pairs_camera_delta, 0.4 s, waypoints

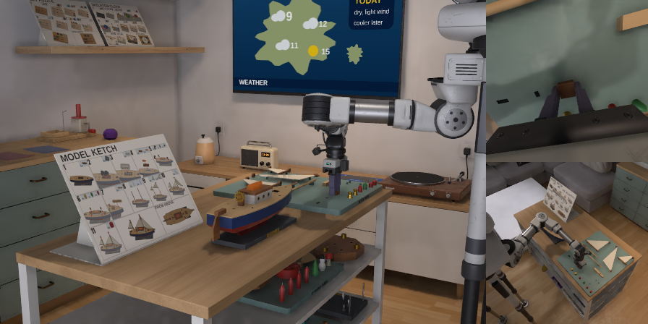R 324 102 2031, 0 98 19, 54 -16 83, 29. Base. Camera 521, 0 -98 -19

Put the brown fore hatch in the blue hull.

position x=-9 y=-46 z=-21 grip=-29 | base forward=+0 left=+0 turn_left=+0.0
